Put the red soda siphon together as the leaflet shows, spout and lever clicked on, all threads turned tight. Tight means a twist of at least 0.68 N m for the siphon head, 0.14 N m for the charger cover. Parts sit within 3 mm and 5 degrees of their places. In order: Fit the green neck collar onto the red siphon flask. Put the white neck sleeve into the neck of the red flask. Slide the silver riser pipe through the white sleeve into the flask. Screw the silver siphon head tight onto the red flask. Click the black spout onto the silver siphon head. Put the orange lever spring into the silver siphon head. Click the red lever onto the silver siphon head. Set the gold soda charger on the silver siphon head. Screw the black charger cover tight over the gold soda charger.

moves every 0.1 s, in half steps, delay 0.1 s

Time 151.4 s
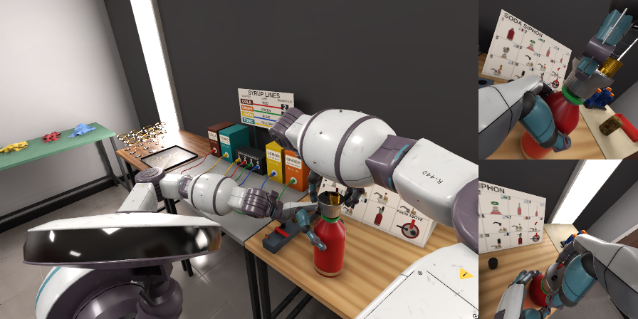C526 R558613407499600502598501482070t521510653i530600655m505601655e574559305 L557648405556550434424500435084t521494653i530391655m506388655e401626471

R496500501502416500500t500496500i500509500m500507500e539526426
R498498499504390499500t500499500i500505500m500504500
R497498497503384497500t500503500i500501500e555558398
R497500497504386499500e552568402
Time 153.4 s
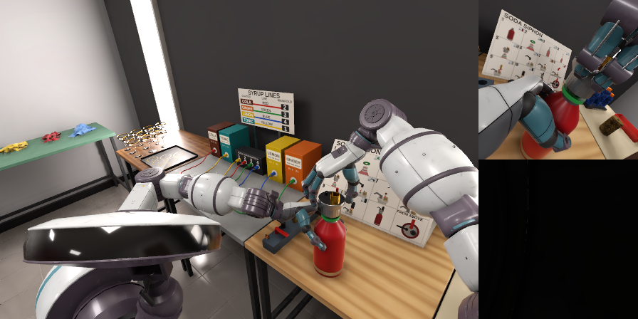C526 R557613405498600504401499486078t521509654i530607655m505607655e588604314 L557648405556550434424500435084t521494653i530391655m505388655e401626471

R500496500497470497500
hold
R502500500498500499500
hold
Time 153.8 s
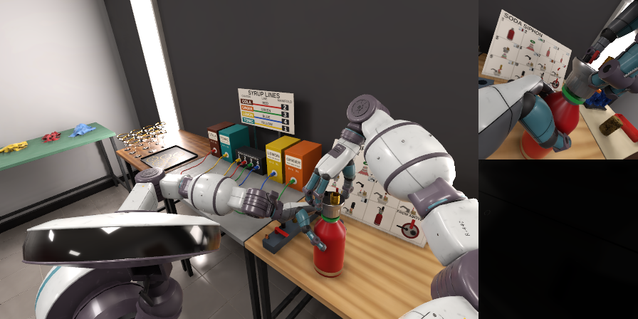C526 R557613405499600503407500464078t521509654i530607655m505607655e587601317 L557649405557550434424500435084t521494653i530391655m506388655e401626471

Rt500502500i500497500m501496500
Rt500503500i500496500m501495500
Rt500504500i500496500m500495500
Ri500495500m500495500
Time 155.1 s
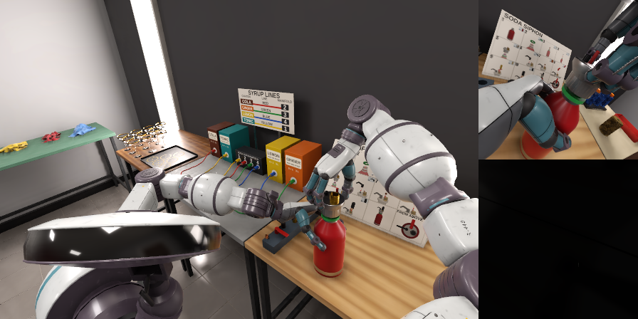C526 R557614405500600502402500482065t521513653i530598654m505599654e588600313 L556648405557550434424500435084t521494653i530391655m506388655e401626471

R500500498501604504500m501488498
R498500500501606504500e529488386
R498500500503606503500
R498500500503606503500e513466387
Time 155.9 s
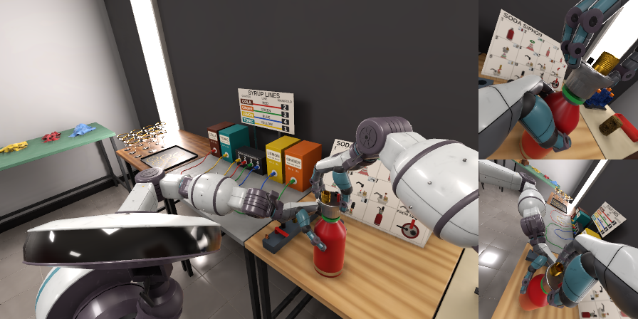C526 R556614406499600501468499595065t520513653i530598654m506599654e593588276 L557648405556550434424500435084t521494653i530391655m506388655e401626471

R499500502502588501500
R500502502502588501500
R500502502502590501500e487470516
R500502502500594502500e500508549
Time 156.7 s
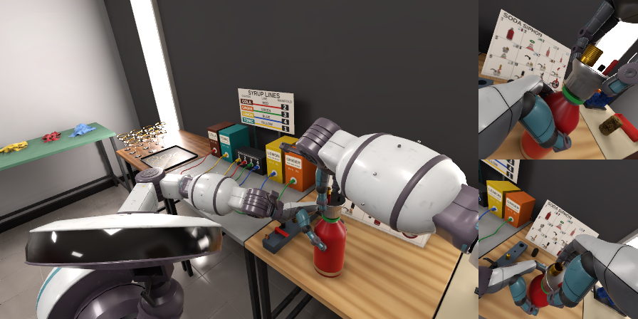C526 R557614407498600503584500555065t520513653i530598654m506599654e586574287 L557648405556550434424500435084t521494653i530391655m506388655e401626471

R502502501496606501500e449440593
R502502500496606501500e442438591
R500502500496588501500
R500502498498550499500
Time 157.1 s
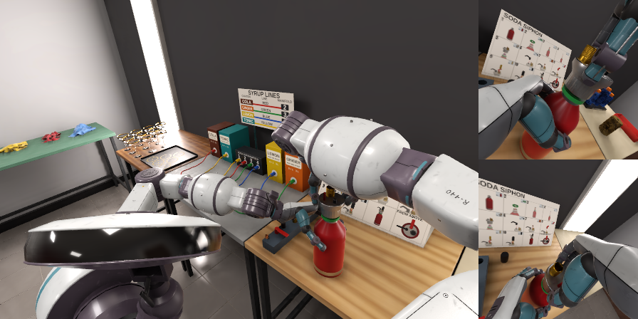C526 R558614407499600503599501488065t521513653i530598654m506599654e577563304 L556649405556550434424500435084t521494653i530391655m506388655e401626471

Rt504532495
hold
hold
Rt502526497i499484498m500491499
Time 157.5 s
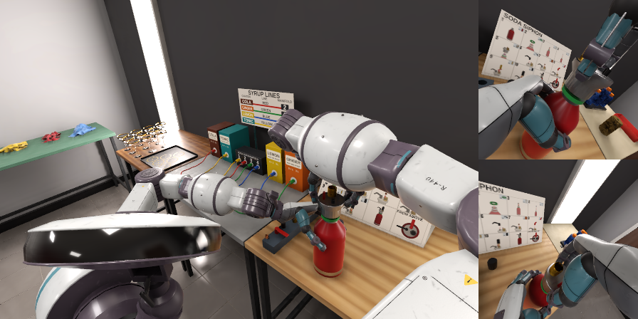C526 R558614407500600502598501481065t522513653i530598654m506598654e576563306 L556648405556550434424500435084t521494653i530391655m506388655e401626471

Rt501510500i500494500m500496500
Rt499500500i500501500m500501500
R500502500500498502500t500499500
Rm500501500e499496496
R500502500500492500500t500499500i499500500
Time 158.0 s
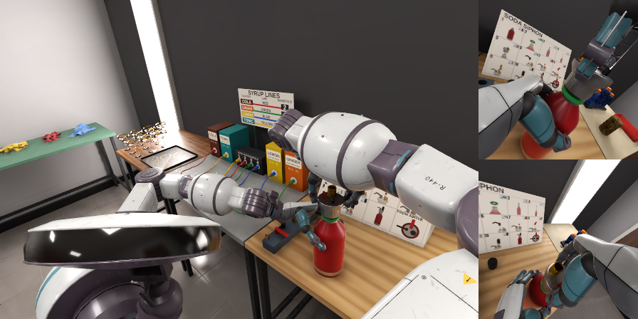C526 R558614407499600502598501482069t522511653i530600654m505600654e576563306 L556648405556550434424500435084t521494653i530391655m506388655e401626471

R498500500500454500500t499498500i500502500m500502500
R498500500500412500500t499495500i500507500m500507500e539528426
R500500498501388498500t500497500i500507500m501508500
R497498497503384497500t500499500i500505500m500504500e552556396
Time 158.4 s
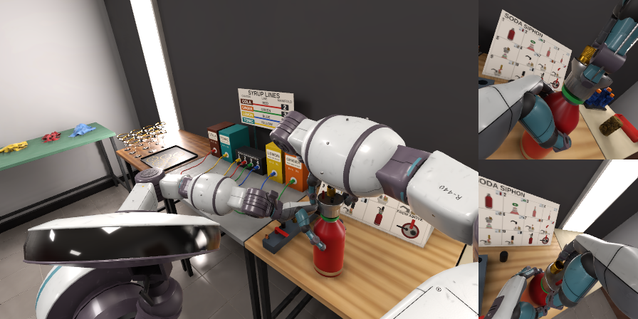C526 R557614407499600501598501521077t521507653i530605654m505605654e582567294 L557649405557550434424500435084t521494653i530391655m506388655e401626471

R497500497504388499500t500502500i500501500
R498498499504392501500i500499500m500499500e545574415
R500500498504396501500
R500498498504402501500e531572449
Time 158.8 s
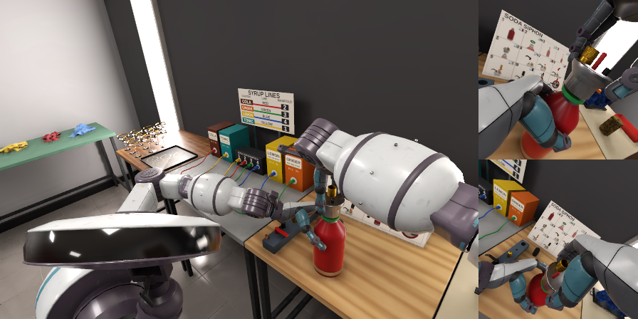C526 R556614407500600501555499584078t521508653i530607654m506607654e590580279 L557648405557550434424500435084t521494653i530391655m505388655e401626471

R499500496502406501500
R501498498502408501500
R501500498502408501500e517566510
R502500500502406501500
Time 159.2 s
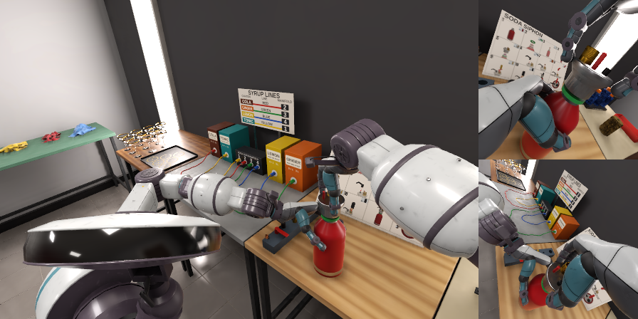C526 R556614406500600502492498600078t521509653i530607654m506607654e594593276 L557648405557550434424500435084t521494653i530391655m505388655e401626471

R502500500500404500500e507552552
R502500500500400500500
R502500500500394500500e494536590
R502502500500390498500
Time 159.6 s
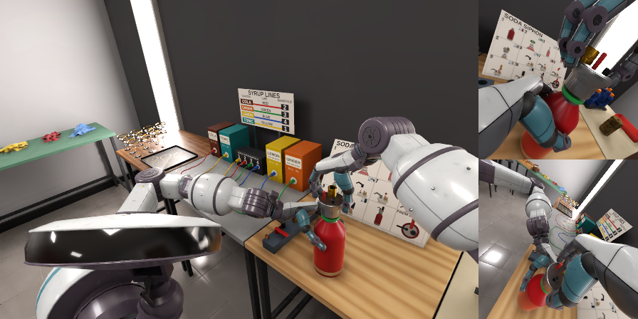C526 R556614405500600503430498572078t521509653i530607654m506607654e595603289 L557648405557550434424500435084t521494653i530391655m505388655e401626471

R502500500500386498500e476518617
R502502500497384497500
R502500500497382497500e459482615
R500500502497400497500e461450584
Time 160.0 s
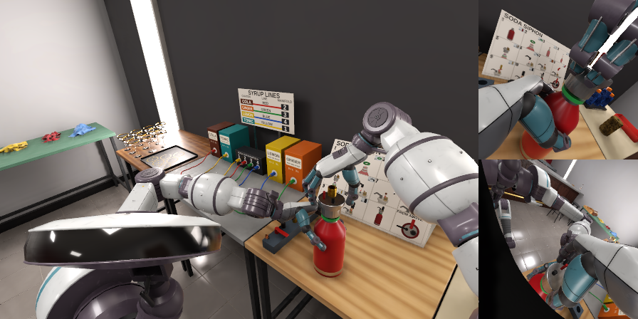C526 R557614405499600504400499500078t521509653i530607654m506607654e590606311 L557648405557550434424500435084t521494653i530391655m505388655e401626471

R500496502497442497500
hold
hold
hold
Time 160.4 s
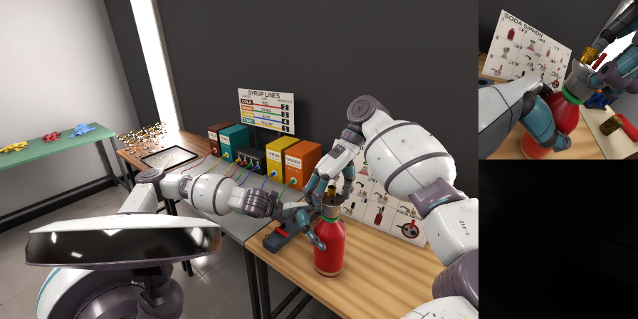C526 R557614405499600503406500465078t521509653i530607654m506607654e587600317 L557648405557550434424500435084t521494653i530391655m506388655e401626471

hold
hold
hold
R498500500
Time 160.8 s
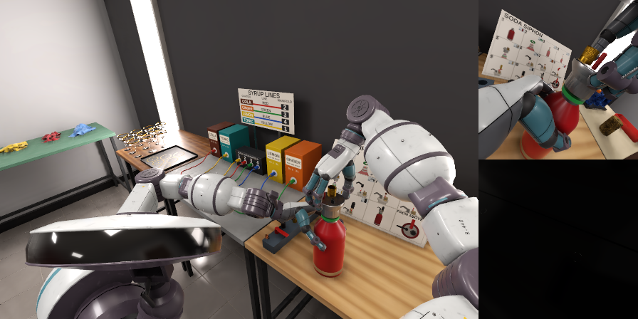C526 R557614405499600502406500465078t521509653i530607654m506607654e587600317 L557649405557550434424500435084t521494653i530391655m506388655e401626471

hold
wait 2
Rt500502500i500497500m500497500
Rt500505500i500495500m500495500
Ri500495500m500495500
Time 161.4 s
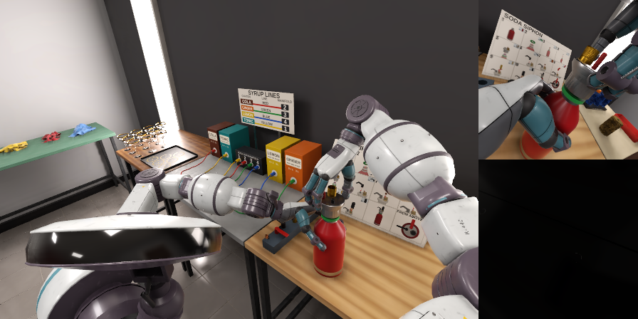C526 R557614405499600502406500465075t521509653i530605654m506605655e587600317 L557648405557550434424500435084t521494653i530391655m505388655e401626471

Rt500499500i500495500m500495500
Ri500495500m500495500
Rt500499500i500495500m500495500
Ri500501500m500499500
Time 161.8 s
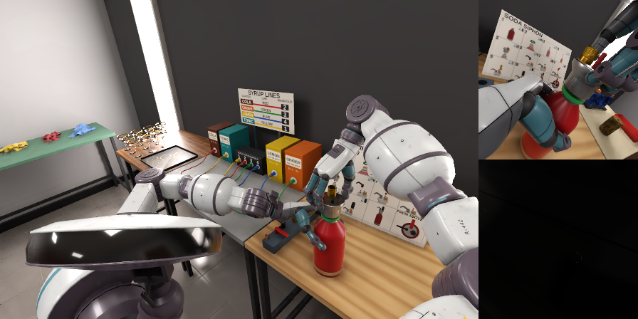C526 R557614405499600502406500465070t521509653i530600655m506599655e587600317 L557648405556550434424500435084t521494653i530391655m505388655e401626471

Rt500510500i500496500m500498500
Rt501522499i500488499m500495499
Rt502532496i500480497m500490498
R500500500500516500500t502530496e508494484
R498500500498558500500t502531495i499479496m500488497
R498500499499596502500e534496405
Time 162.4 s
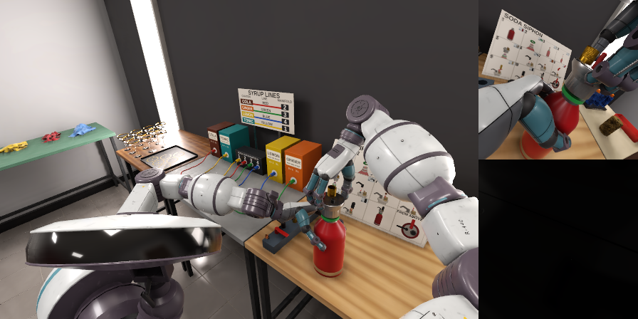C526 R557614406500600502404500473065t521512653i530598655m506599655e588600313 L556648405557550434424500435084t521494653i530391655m505388655e401626471

R498502499501614504500i499479497e537494384
R498500500503616503500e531484375
R497500503501616506500
R497500503503612505500e511466388
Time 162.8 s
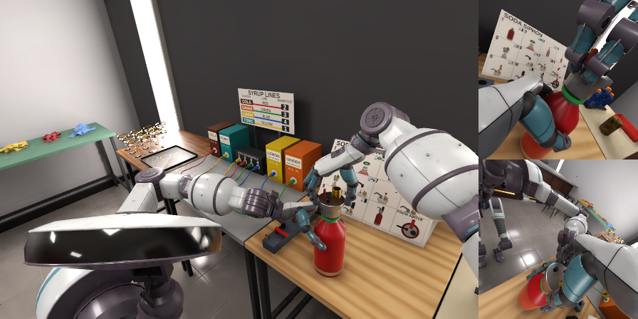C526 R556614406501600501412500548065t521512653i530598655m505598654e593596290 L557648405556550434424500435084t521494653i530391655m505388655e401626471

R499500502503604503500
R499500502503596503500e492444419
R499500502503592503500
R499502502502588501500
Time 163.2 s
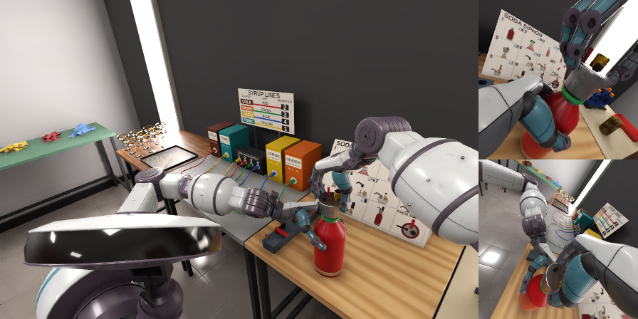C526 R556614407499600500466499594065t520512653i530597655m505598654e592585275 L557648405556550434424500435084t521494653i530391655m505388655e401626471

R499502502502588501500e477434475
R500502502502588501500e481450497
R500502502502588500500e494486524
R501502504500592500500e498498548
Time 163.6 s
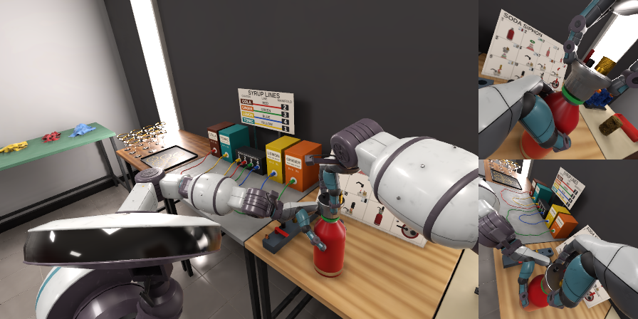C526 R556614407498600501526499596065t520512653i530598655m505598654e589577274 L556648405556550434424500435084t521494653i530391655m506388655e401626471

R503502503500600500500t505532496m501489498
R503502503498606500500
R500502502498612500500e452432590
R502504501498616500500
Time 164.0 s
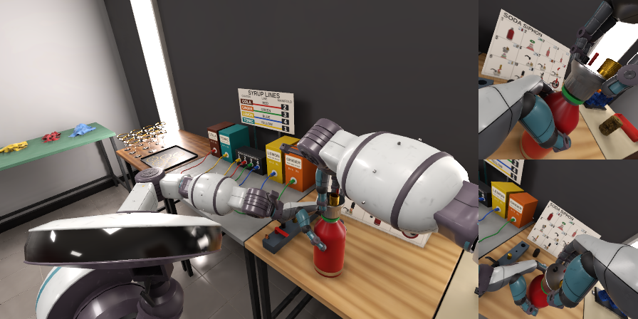C526 R557614407497600503582501557065t521512653i530598655m506598654e584569288 L557648405556550434424500435084t521494653i530391655m506388655e401626471

R502504501496618499500e442442605
R502502501494604501500
R500502502496564499500
hold
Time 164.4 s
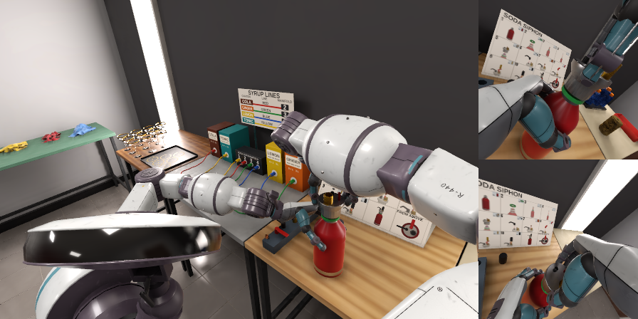C526 R558614407499600503599501486065t521512653i530598655m506598654e575561305 L556648405556550434424500435084t521494653i530391655m505388655e401626471

R501502498498504500500
hold
Rt504529496i499482497m501490498
Rt501513499i500492499m500496499
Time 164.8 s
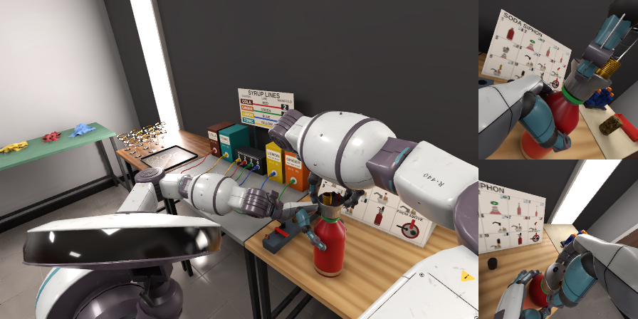C526 R558614407500600502598501481065t521512653i530598655m506598654e575560306 L557648405556550434424500435084t521494653i530391655m505388655e401626471

Rt499500500i500500501m500500501
R500502502500500502500t500499500i500501500m500501500
hold
R499502502500498502500t501500500i500500499m500501499
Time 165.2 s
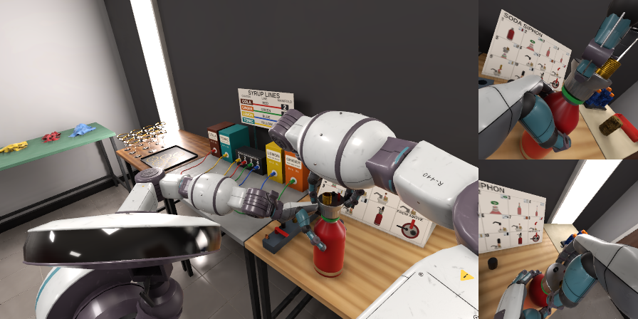C526 R558614407499600502598501482069t520510653i530600655m505600654e575561306 L557648405556550434424500435084t521494653i530391655m505388655e401626471

R500502500500496500500t501499500i500502500m500502500
R498502500500466500500t501495500i500507500m500506500
R498500500502424500500t501496500i500509500m500508500e533520434
R498500499502394500500t500499500i500505500m501506500
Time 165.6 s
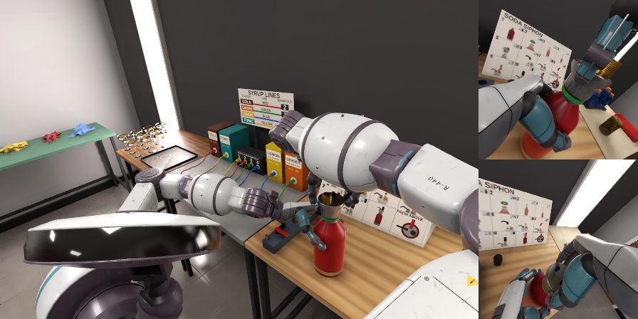C526 R557615408499600501600501506079t521506653i530606655m505605654e578563300 L557649405557550434424500435084t521494653i530391655m506388655e401626471

R497498497503384497500t500502500i500501500m500502500e553552398
R495500497504386499500t500503500
R496498499504390499500m500499500e546572412
R498500499504396499500
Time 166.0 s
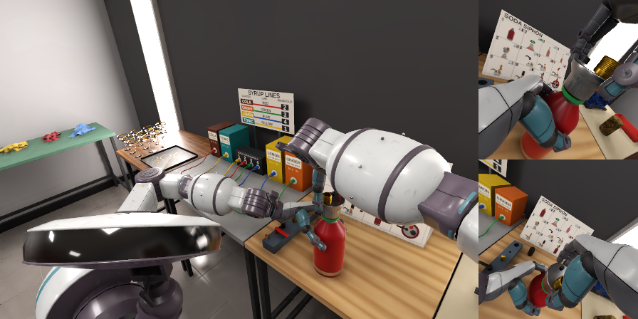C526 R556615408500600501566500575078t521508653i530607655m505607654e587574282 L557648405557550434424500435084t521494653i530391655m505388655e401626471

R499498496504400501500e532572447
R499498496502404501500
R500498498502408501500
R500502498502410501500e519564501
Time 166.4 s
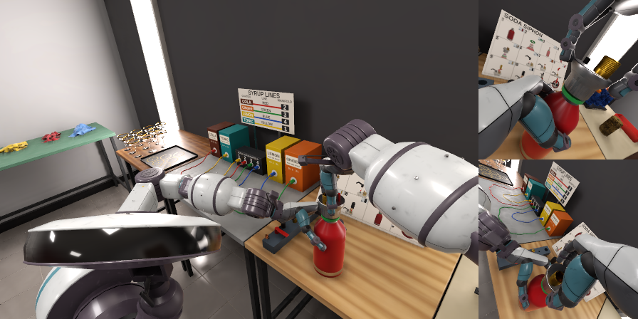C526 R556614407500600501504499600078t521509653i530607655m506607654e593588275 L557648405557550434424500435084t521494653i530391655m505388655e401626471

R501500498502410501500
R501500498500406500500
R500500498500404500500e506556565
R501502498500398500500
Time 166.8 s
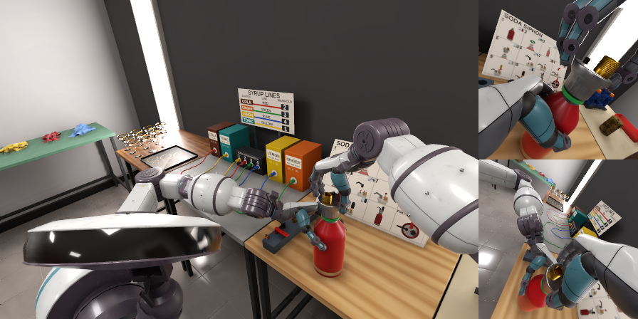C526 R556614406500600503443498582078t521509653i530607655m506607654e595599283 L557648405557550434424500435084t521494653i530391655m505388655e401626471

R501500498500392500500e490534599
R501502498498386499500
R502500500497384497500e469510625
R502500501497384497500e461502625
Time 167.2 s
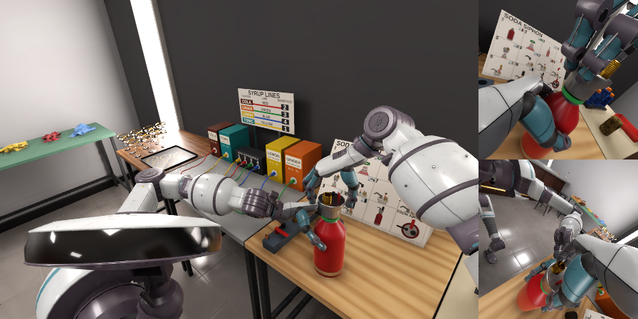C526 R557615405499600504402498518078t521509653i530607655m506607654e592606303 L557648405557550434424500435084t521494653i530391655m505388655e401626471

R502500501497388497500e458470603 Le498500500
R500500500497424497500e468464564
R500496498497466497500
hold
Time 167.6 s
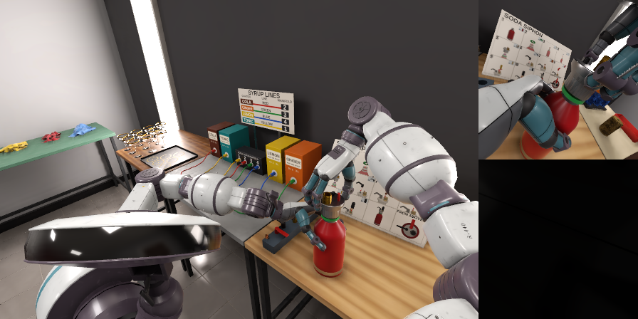C526 R557614405498600503406500465078t521509653i530607655m506607654e587602317 L556648405557550434424500435084t521494653i530391655m506388655e401626471

hold
hold
Rt500503500i500497500m500497500
Rt500505500i500496500m500495500
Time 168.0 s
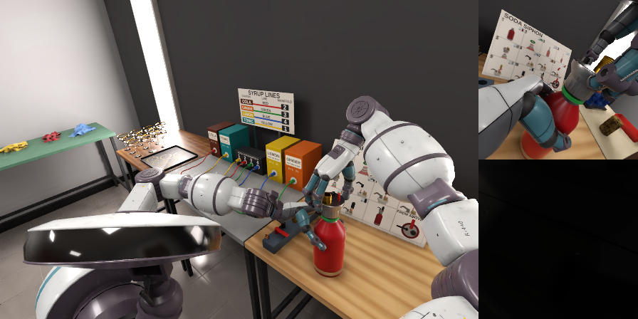C526 R557614405499600502406500465077t522509653i530606655m506606654e587601317 L556649405557550434424500435084t521494653i530391655m505388655e401626471

Rt500505500i500496500m500495500
Rt499500500i500495500m500495500
Rt500499500i500495500m500495500
Ri500495500m500495500
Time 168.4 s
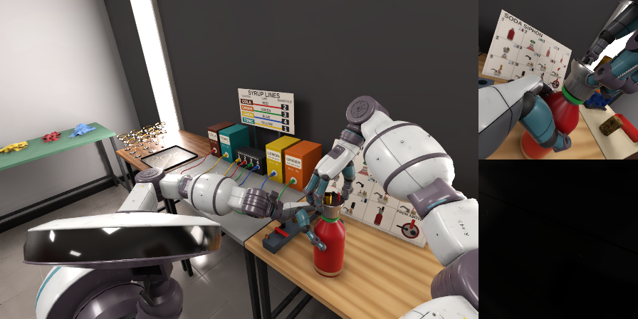C526 R557614405499600502406500465070t521510653i530601655m506600654e587601317 L557648405557550434424500435084t521494653i530391655m505388655e401626471

Rt500504500i500498500m500499500
Rt501517499i500492499m500497499
Rt501528497i500486498m500494499
Rt502532496i500482497m500491498
R500500500500518500500
R498500500500556500500t502532496i499480497m500488498e521496445
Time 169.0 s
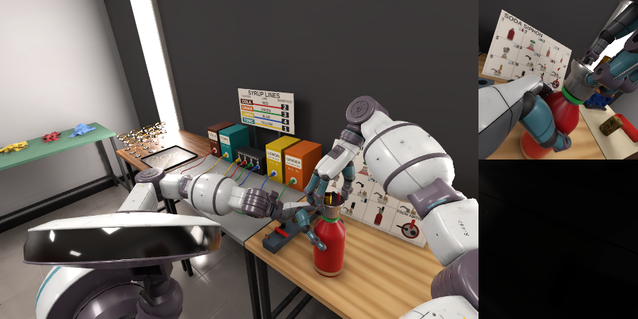C526 R557614405499600502406500466066t521513653i530599655m506599654e587601316 L557648405557550434424500435084t521494653i530391655m505388655e401626471

R498500499500590502500
R498500499501604504500e534494390
R498500500501606506500
R497500503501606504500e522480389
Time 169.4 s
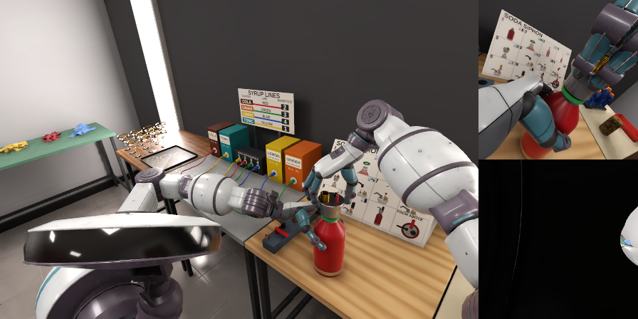C526 R557615405500600501403500525065t521513653i530598655m505599654e593599298 L557648405556550434424500435084t521494653i530391655m505388655e401626471

R497500503501604504500
R496500501503602505500e505458398
R498502500505600505500
R499502502505594503500
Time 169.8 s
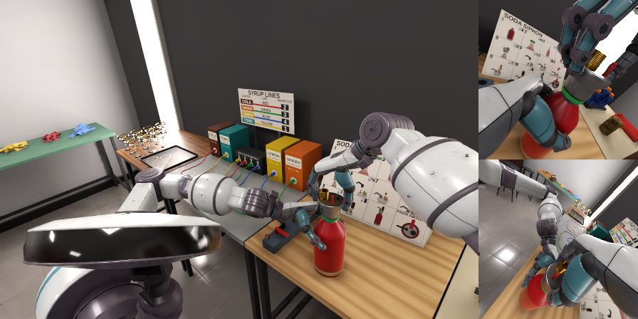C526 R556615406500600500445500583065t520513653i530598655m505599654e593591279 L557648405556550434424500435084t521494653i530391655m505388655e401626471

R497502503503590503500e485442448
R499502504503588503500
R499502502502588501500
R499502502502590501500e489470513
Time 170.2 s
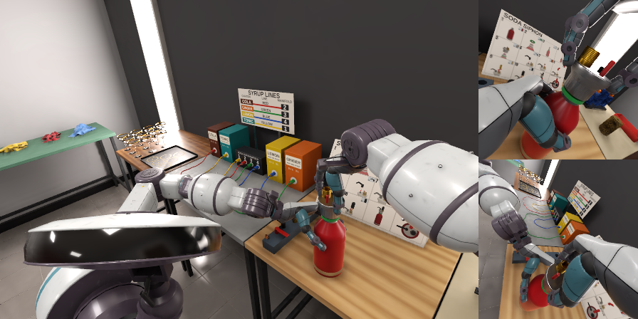C526 R556615407499600501505499600065t520513653i530598655m505599654e590579273 L557648405556550434424500435084t521494653i530391655m506388655e401626471

R500502502502592500500e501510547
R503504503500596500500e499510568
R503504505500602500500
R501502504498606500500
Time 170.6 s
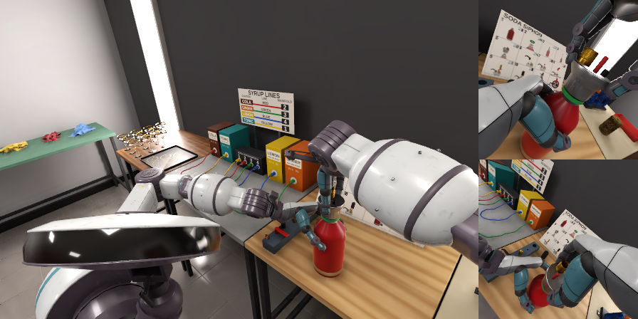C526 R557615407498600502564500576065t520513653i530599655m505599654e588577284 L557648405556550434424500435084t521494653i530392655m506388655e401626471

R500502502498606500500t505532495e456440589
R502504501498606500500
R502504500496606501500e444438588
R500502500496590501500
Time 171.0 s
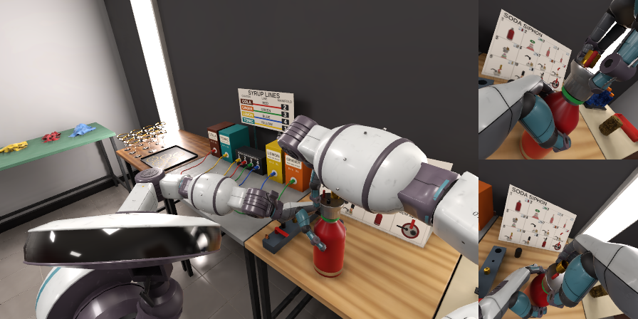C526 R557615407498600504599501513065t521513653i530599655m505599654e580566301 L557648405556550434424500435084t521494653i530392655m505388655e401626471

R498502500496554499500
hold
hold
hold
